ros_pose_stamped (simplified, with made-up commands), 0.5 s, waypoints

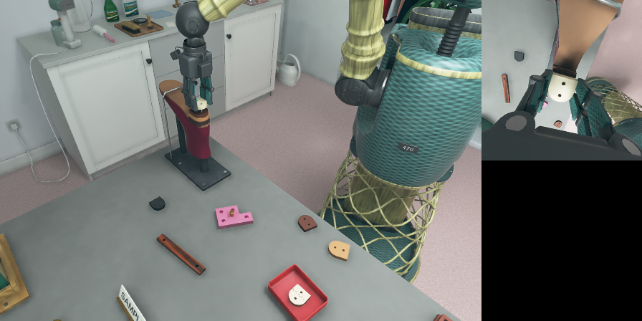R 481 -611 299, 0 -1 -100, -94 34 0, 43. Camera 1185 -94 804, -67 -35 -65, -47 88 1
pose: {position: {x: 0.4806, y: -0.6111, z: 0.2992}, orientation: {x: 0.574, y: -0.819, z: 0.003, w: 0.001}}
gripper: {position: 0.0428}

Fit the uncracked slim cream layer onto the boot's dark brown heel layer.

pose: {position: {x: 0.4811, y: -0.6118, z: 0.2821}, orientation: {x: 0.574, y: -0.819, z: 0.004, w: 0.002}}
gripper: {position: 0.0334}
